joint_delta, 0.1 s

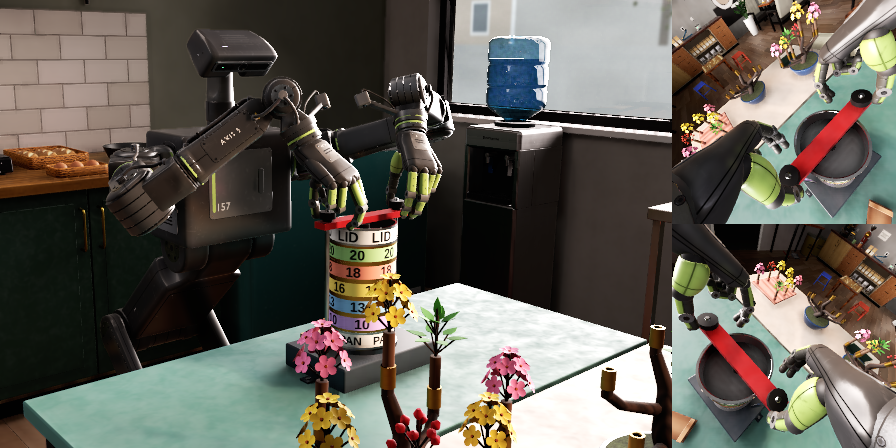R joints 88 28 -53 93 76 -98 43, 507 -75 299, -19 13 -97, 93 33 -14, 57, tips 13 10 124, 23 81 125, 6 82 125, -10 40 66, -22 39 60. L joints 111 36 -87 94 95 -77 46, 506 83 299, -19 -12 -97, -94 31 14, 56, tips 17 -10 125, 24 -81 125, 6 -81 125, -10 -41 66, -22 -39 60. Torso joints 310. Base. Camera 1532 -945 587, -74 63 -22, 65 76 1

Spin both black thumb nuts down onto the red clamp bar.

R500499499499500500501497t504504500i500501500m500501500r500500500l500500500 L499500500498500500497497t497496499i500500500m501500500r500500499l500500500 B500500500
